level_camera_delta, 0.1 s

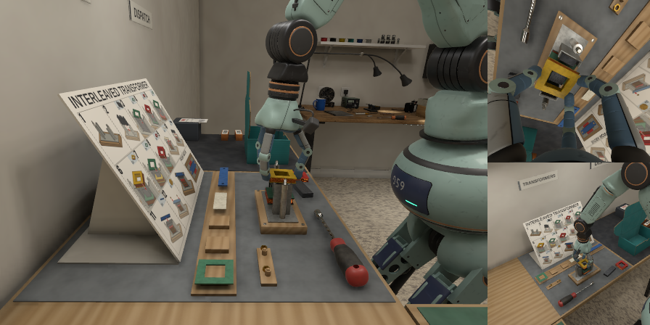R 67 210 594, -7 100 0, -100 -7 -3, 50, tips 0 -54 148, 19 12 149, -19 12 149. Base. Camera 311, 1 31 95, 100 -3 0

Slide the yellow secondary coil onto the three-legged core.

R499502500500500499485t500506500i498496499m501496499
